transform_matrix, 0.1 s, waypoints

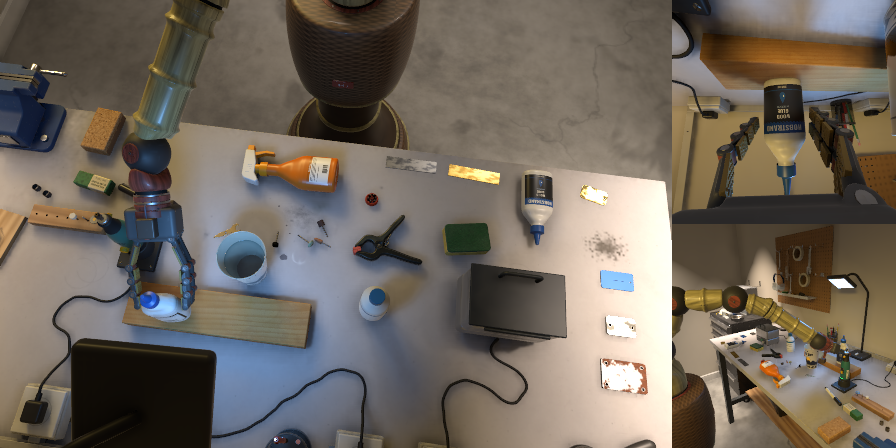R 889 -259 115, 85 15 -51, -17 99 1, 81. Camera 1000 92 988, -33 -5 -94, -14 99 0
matrix: -0.501 -0.171 0.848 0.889 -0.083 0.985 0.150 -0.259 -0.861 0.005 -0.508 0.115; gripper: 0.081

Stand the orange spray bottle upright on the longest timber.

matrix: -0.501 -0.171 0.848 0.889 -0.082 0.985 0.150 -0.259 -0.862 0.005 -0.507 0.116; gripper: 0.094
